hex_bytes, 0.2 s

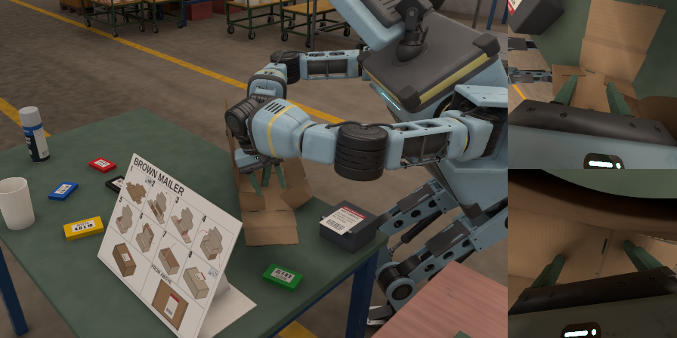R 3 712 1209, -9 99 -5, -48 0 88, 110. L 42 645 1024, 31 95 2, -95 31 -5, 54. Base. Camera 727, 0 50 87, 100 0 0

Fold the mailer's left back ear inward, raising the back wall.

80080080080080080000080080080080080080075D800800800
